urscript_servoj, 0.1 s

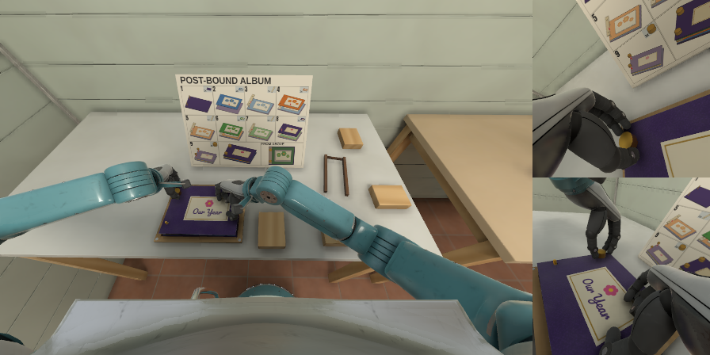R joints 37 8 -59 101 35 -62 40, 378 132 865, -29 41 -86, 82 58 0, 29, tips 16 17 107, 16 77 107, 7 44 74. L joints 53 63 -71 130 26 -85 89, 431 285 884, 0 0 -100, -93 -37 0, 28, tips 15 -25 124, 24 -68 125, 6 -69 125. Torso joints 316. Base. Head 0 54. Camera 138 0 1362, 58 0 -81, 0 -100 0
servoj([0.6495, 0.1415, -1.0323, 1.7586, 0.6046, -1.0796, 0.6949]) # right
rq_move(179) # right
set_thumb([0.016, 0.017, 0.107]) # right
set_index([0.016, 0.077, 0.107]) # right
set_middle([0.007, 0.044, 0.074]) # right
servoj([0.9246, 1.1004, -1.2333, 2.2606, 0.4462, -1.4792, 1.5517]) # left
rq_move(179) # left
set_thumb([0.015, -0.025, 0.124]) # left
set_index([0.024, -0.068, 0.125]) # left
set_middle([0.006, -0.069, 0.125]) # left
set_torso([0.316])
set_base([0.000, 0.000, 0.0000])
set_head([0.0013, 0.9480])

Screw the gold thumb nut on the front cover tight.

servoj([0.6475, 0.1418, -1.0332, 1.7565, 0.6027, -1.0764, 0.6935]) # right
rq_move(180) # right
set_thumb([0.016, 0.016, 0.106]) # right
servoj([0.9227, 1.1167, -1.2355, 2.2676, 0.4474, -1.4506, 1.5289]) # left
rq_move(191) # left
set_thumb([0.015, -0.028, 0.124]) # left
set_index([0.024, -0.065, 0.125]) # left
set_middle([0.006, -0.065, 0.125]) # left
set_base([0.000, 0.000, 0.0002])
